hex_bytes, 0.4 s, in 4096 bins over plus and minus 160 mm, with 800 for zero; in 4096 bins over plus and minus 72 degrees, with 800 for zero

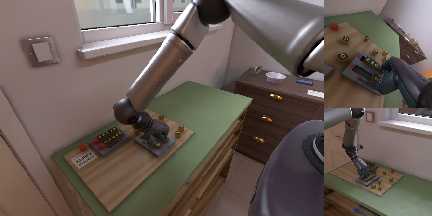R -35 456 490, 0 100 2, 68 -1 73, 13, tips 16 27 125, 16 64 126, 7 45 63, -10 43 56, -22 41 51. Base. Camera 1361, -1 52 85, 100 2 0

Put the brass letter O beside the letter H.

8417FE6DE80D7FC81DCAF7FE7E08018018457FF8007E685A8037ED8527F77F2838800800800
